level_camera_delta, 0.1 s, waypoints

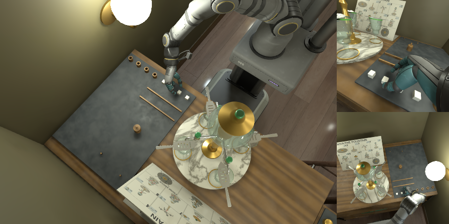R 38 1000 478, 43 84 -33, -61 0 -80, 21, tips 13 16 105, 13 63 105, 5 36 63. Base. Camera 1044, 0 94 34, 100 0 0

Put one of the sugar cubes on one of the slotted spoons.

R508522494500500500499t500500500i500500500m500500499 B499500500
